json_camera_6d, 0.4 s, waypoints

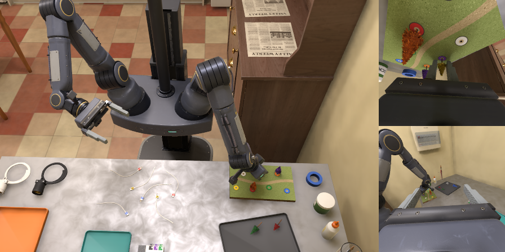R -247 2 1063, 87 41 -27, -49 73 -47, 110. L 284 173 1285, 48 27 83, -55 -65 53, 23. Camera 1962, -3 -62 -79
{"right": {"position": [-0.247, 0.002, 1.063], "rotation": [-0.003, -0.537, -0.844, -0.493, 0.735, -0.466], "gripper": 0.110}, "left": {"position": [0.284, 0.173, 1.285], "rotation": [-0.685, 0.710, 0.166, -0.546, -0.650, 0.528], "gripper": 0.023}}

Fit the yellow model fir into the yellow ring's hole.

{"right": {"position": [-0.246, 0.002, 1.063], "rotation": [-0.003, -0.538, -0.843, -0.493, 0.734, -0.467], "gripper": 0.110}, "left": {"position": [0.273, 0.163, 1.261], "rotation": [-0.681, 0.714, 0.160, -0.553, -0.646, 0.527], "gripper": 0.000}}
